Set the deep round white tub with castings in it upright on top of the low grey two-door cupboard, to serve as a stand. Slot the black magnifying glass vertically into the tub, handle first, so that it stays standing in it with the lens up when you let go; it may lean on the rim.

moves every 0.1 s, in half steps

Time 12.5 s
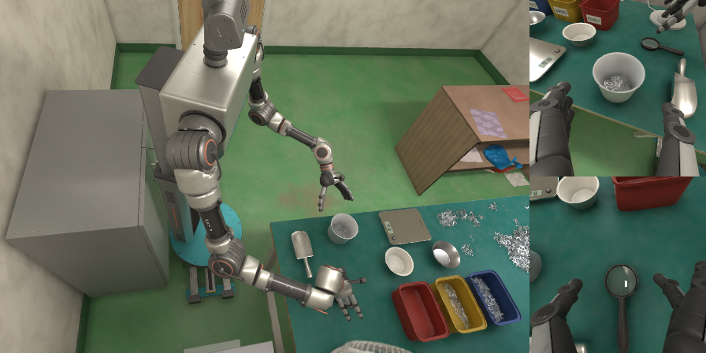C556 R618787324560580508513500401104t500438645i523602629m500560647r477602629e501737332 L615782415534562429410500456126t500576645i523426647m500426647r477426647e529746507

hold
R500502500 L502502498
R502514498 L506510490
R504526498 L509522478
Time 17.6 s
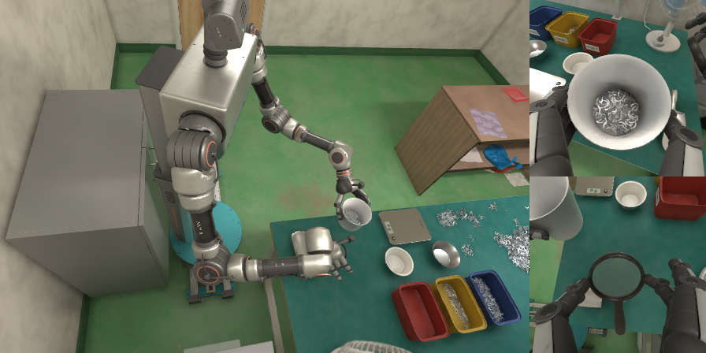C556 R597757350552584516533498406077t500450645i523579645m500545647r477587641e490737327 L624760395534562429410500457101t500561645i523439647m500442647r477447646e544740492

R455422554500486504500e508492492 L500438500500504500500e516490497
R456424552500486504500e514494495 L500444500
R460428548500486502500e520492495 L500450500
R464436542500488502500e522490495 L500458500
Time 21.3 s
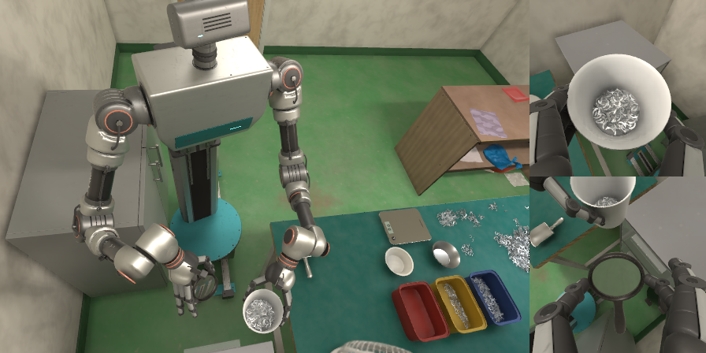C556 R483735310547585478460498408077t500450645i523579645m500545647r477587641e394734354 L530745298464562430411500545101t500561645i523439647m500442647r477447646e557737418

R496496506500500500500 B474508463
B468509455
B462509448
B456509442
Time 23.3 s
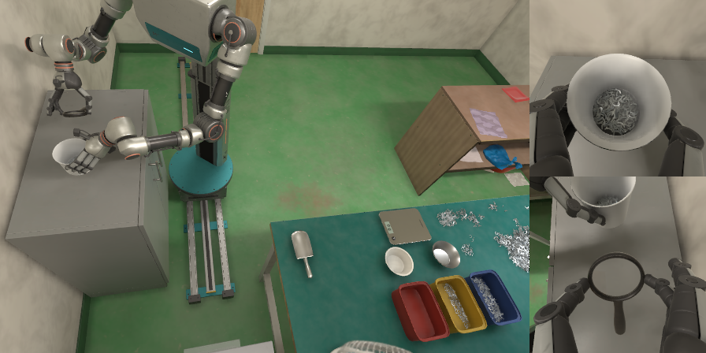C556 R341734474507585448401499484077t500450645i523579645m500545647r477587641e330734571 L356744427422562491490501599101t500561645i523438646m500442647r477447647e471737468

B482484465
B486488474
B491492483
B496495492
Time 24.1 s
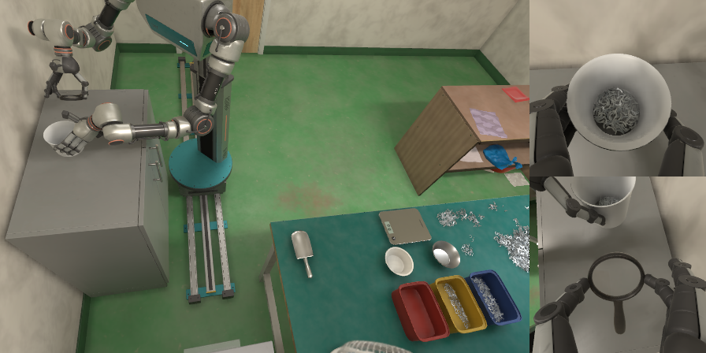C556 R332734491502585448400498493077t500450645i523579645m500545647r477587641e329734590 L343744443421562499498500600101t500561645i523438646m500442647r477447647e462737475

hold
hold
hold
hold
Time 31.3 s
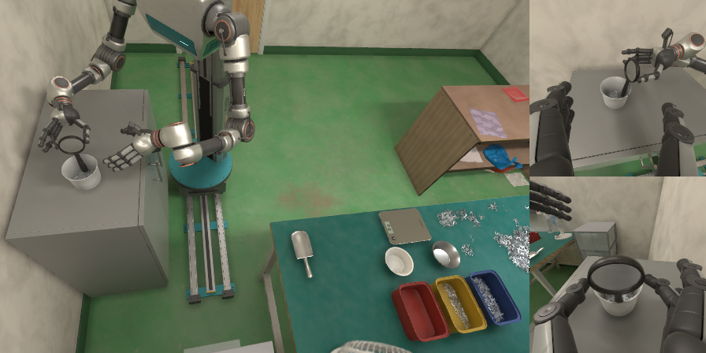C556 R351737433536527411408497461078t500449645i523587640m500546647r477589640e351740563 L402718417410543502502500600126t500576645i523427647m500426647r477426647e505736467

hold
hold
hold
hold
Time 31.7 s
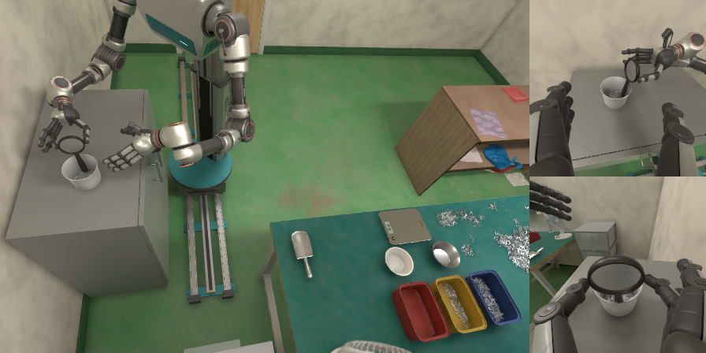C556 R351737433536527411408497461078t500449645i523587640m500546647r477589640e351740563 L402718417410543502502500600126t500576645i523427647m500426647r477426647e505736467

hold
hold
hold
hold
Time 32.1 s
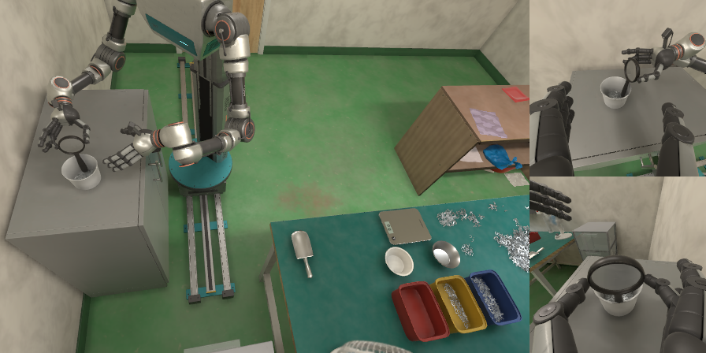C556 R351737433536527411408497461078t500449645i523587640m500546647r477589640e351740563 L402718417410543502502500600126t500576645i523427647m500426647r477426647e505736467

hold
hold
hold
hold
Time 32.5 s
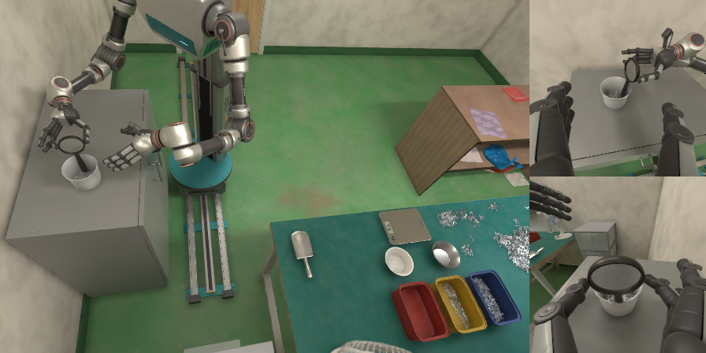C556 R351737433536527411408497461078t500449645i523587640m500546647r477589640e351740563 L402718417410543502502500600126t500576645i523427647m500426647r477426647e505736467

hold
hold
hold
hold
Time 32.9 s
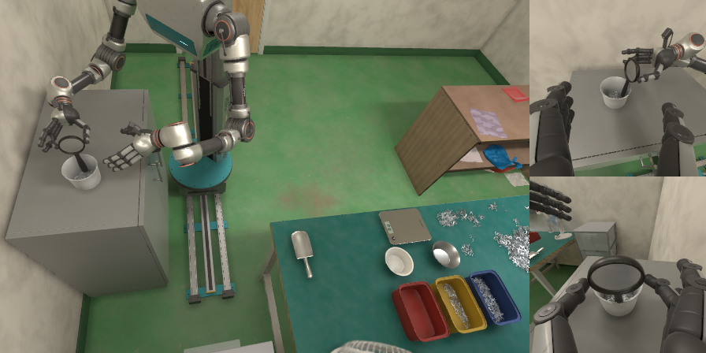C556 R351737433536527411408497461078t500449645i523587640m500546647r477589640e351740563 L402718417410543502502500600126t500576645i523427647m500426647r477426647e505736467

hold
hold
hold
hold
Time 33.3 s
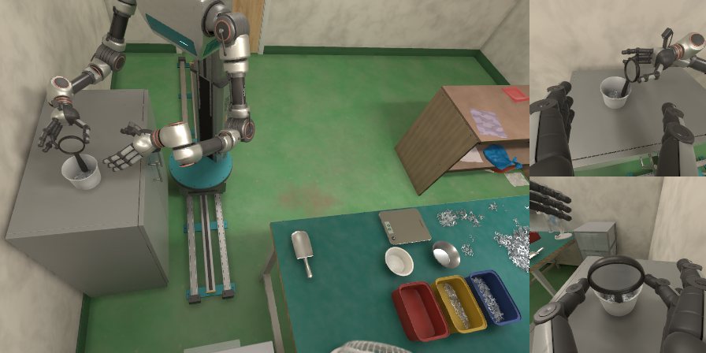C556 R351737433536527411408497461078t500449645i523587640m500546647r477589640e351740563 L402718417410543502502500600126t500576645i523427647m500426647r477426647e505736467

hold
hold
hold
hold
hold
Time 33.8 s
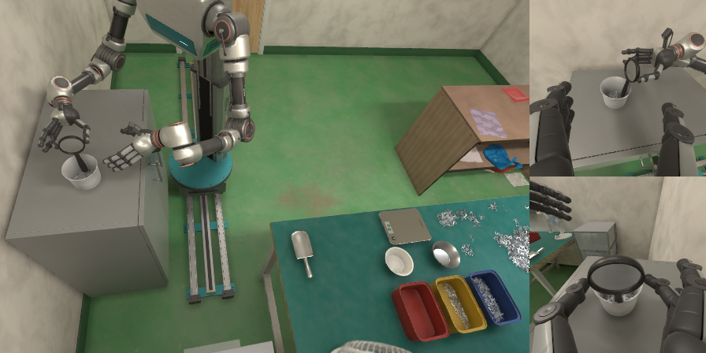C556 R351737433536527411408497461078t500449645i523587640m500546647r477589640e351740563 L402718417410543502502500600126t500576645i523427647m500426647r477426647e505736467

hold
hold
hold
R498502504496500498500
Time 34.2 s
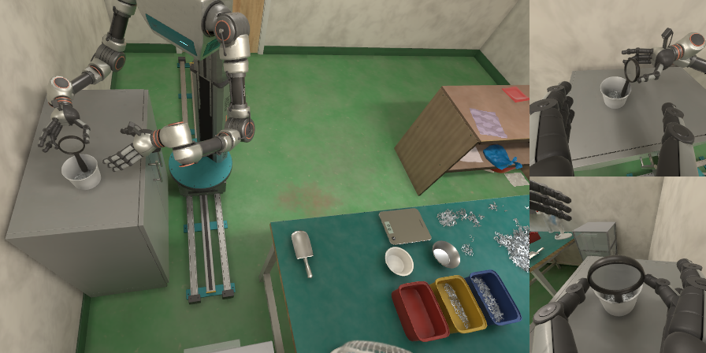C556 R351737433536527411408497461078t500449645i523587640m500546647r477589640e351740563 L402718417410543502502500600126t500576645i523427647m500426647r477426647e505736467

R496502506
R496502504498500498500
hold
R500500500
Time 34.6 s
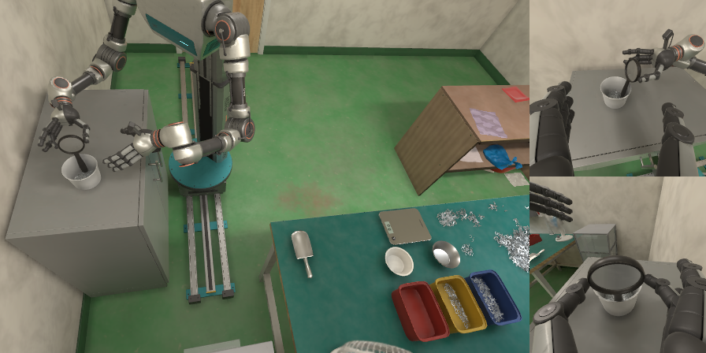C556 R350737434537525410408497461078t500449645i523587640m500546647r477589640e351741564 L402718417410543502502500600126t500576645i523427647m500426647r477426647e505736467

hold
hold
Rt500505500i500500501m500492500r500504497
Rt500502500m500497500r500502499
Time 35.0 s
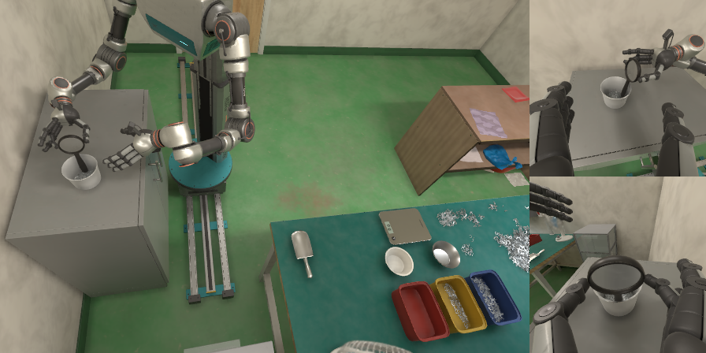C556 R350737434537525410408497461078t500449645i523587640m500546647r477589640e351741564 L402718417410543502502500600126t500576645i523427647m500426647r477426647e505736467

Rt500499500i500499500m500501500r500501500
Rt500499500i500499500m500501500
Rt500498500m500501500
Rt500498500m500502500
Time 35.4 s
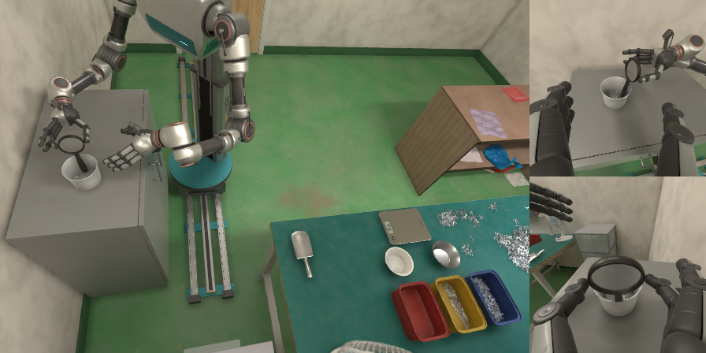C556 R350737434537525410408498461082t500448645i523586640m500547647r477589640e351741564 L402718417410543502502500600126t500576645i523427647m500426647r477426647e505736467

Rt500496500m500504500
Rt500491500i500508495m500510500r500507495
Ri500512492m500511500r500506496
Ri500512492r500510492
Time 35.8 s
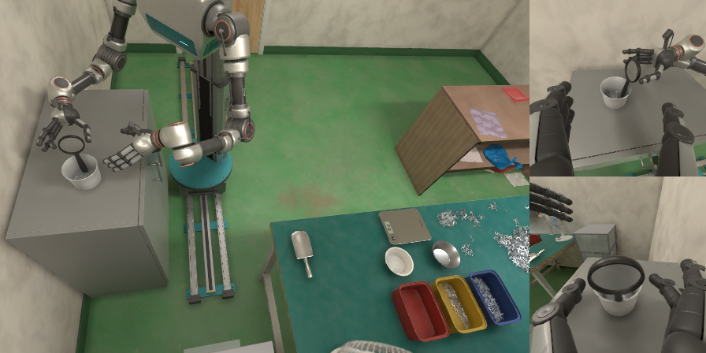C556 R350737434537525410408498461097t500441645i523593636m500556647r477593637e351741564 L402718417410543502502500600126t500576645i523427647m500426647r477426647e505736467

Rr500508493
Ri500505496
Rr500505496
Ri500502498
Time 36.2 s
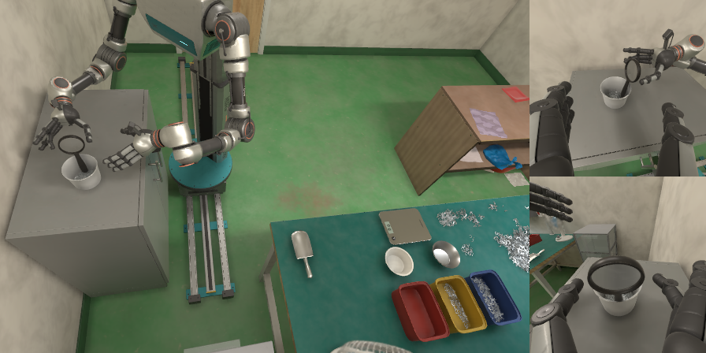C556 R350737434537525410408497461102t500439645i523601630m500559647r477601631e351741564 L402718417410543502502500600126t500576645i523427647m500426647r477426647e505736467

hold
R496496510
R489490527e499506520
R480482545
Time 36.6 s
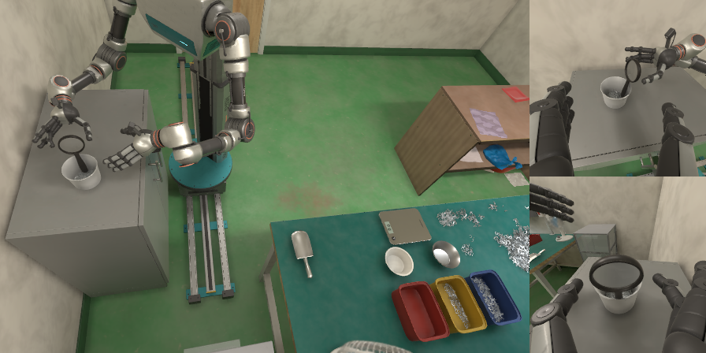C556 R349736436537525410408497462103t500439645i523602629m500559647r477602629e351741566 L402718417410543502502500600126t500576645i523427647m500426647r477426647e505736467

R475478557
R471476563
R471474565
R475478555
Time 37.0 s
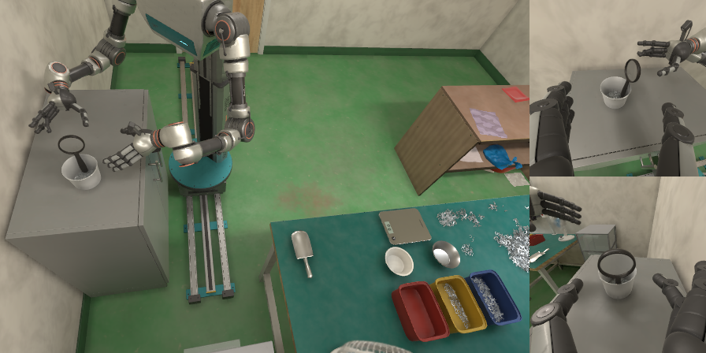C556 R344731450536525410408497462103t500439645i523602629m500559647r477602629e347742578 L402718417410543502502500600126t500576645i523427647m500426647r477426647e505736467

R482484543
R489490525
R496496510
hold
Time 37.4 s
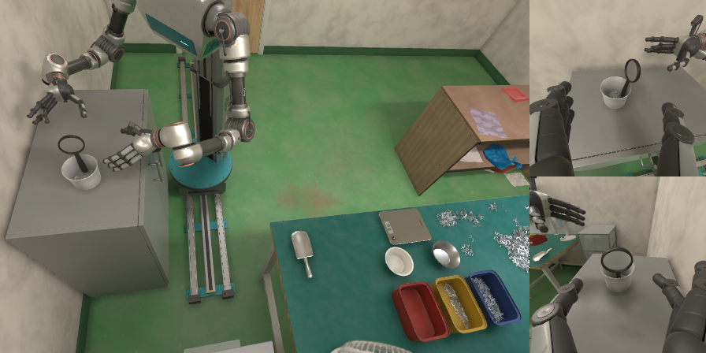C556 R341729456537525410408497461103t500439645i523602629m500560647r477602629e344742583 L402718417410543502502500600126t500576645i523427647m500426647r477426647e505736467

hold
hold
hold
hold
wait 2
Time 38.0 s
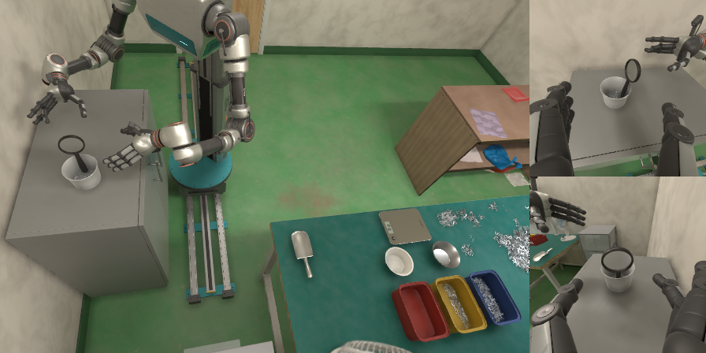C556 R341729456537525410408498461103t500439645i523602629m500560647r477602629e344742583 L402718417410543502502500600126t500576645i523427647m500426647r477426647e505736467

hold
hold
hold
hold
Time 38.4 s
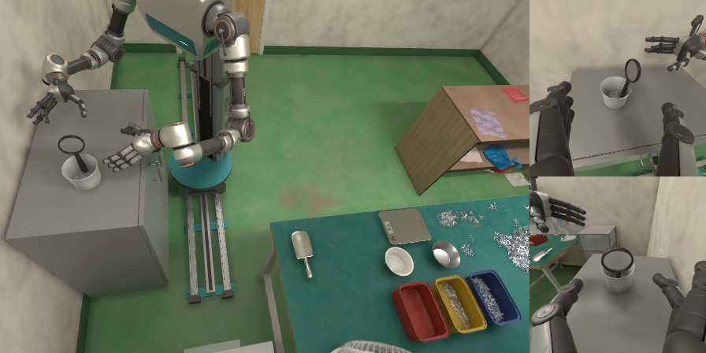C556 R341729456537525410408498461103t500439645i523602629m500560647r477602629e344742583 L402718417410543502502500600126t500576645i523427647m500426647r477426647e505736467

hold
hold
hold
hold
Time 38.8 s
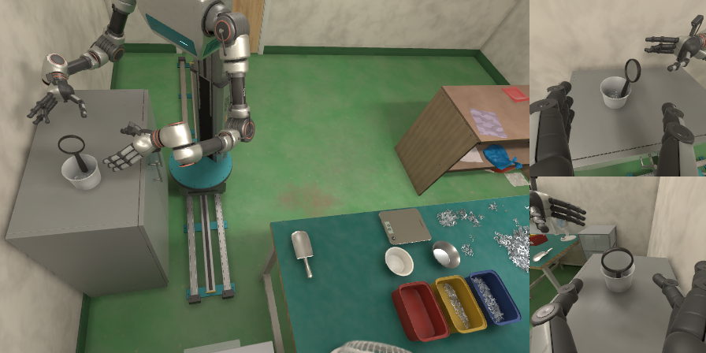C556 R341729456537525410408498461103t500439645i523602629m500560647r477602629e344742583 L402718417410543502502500600126t500576645i523427647m500426647r477426647e505736467

done
